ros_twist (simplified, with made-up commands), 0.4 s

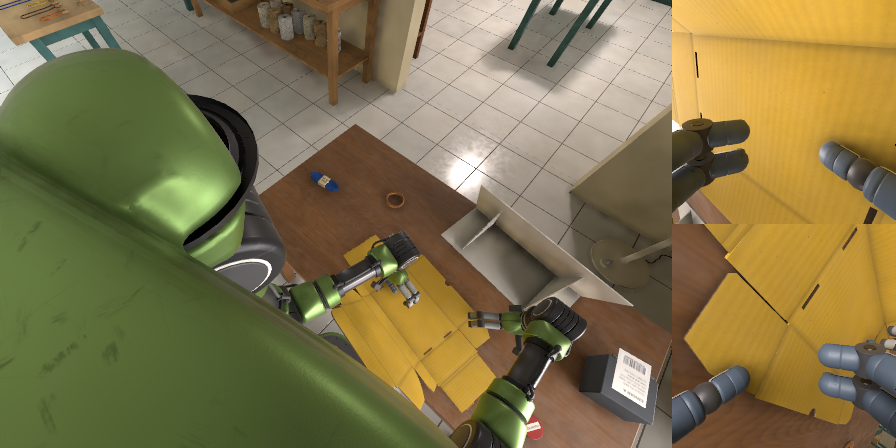R 464 -145 818, -33 55 -77, -51 58 63, 46, tips 0 -32 129, 12 31 131, -12 31 131. L 380 51 803, -12 -58 -80, 15 79 -59, 47, tips 0 33 129, 12 -31 131, -12 -32 130. Base. Camera 76 44 1680, 35 34 -87, 70 -72 0

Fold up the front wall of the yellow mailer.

right_twist: {linear: {x: 0.046, y: 0.123, z: 0.085}, angular: {x: 0.04, y: -0.01, z: 0.30}}
right_gripper: {position: 0.047}
right_thumb: {thumb_x: 0.000, thumb_y: 0.000, thumb_z: 0.000}
right_index: {index_x: 0.000, index_y: 0.000, index_z: 0.000}
right_middle: {middle_x: 0.000, middle_y: 0.000, middle_z: 0.000}
left_twist: {linear: {x: -0.025, y: 0.001, z: 0.023}, angular: {x: 0.00, y: -0.01, z: -0.23}}
left_gripper: {position: 0.062}
left_thumb: {thumb_x: 0.000, thumb_y: -0.004, thumb_z: 0.001}
left_index: {index_x: 0.000, index_y: 0.000, index_z: 0.000}
left_middle: {middle_x: 0.000, middle_y: 0.000, middle_z: 0.000}
cmd_vel: {linear: {x: 0.000, y: 0.000}, angular: {z: 0.000}}
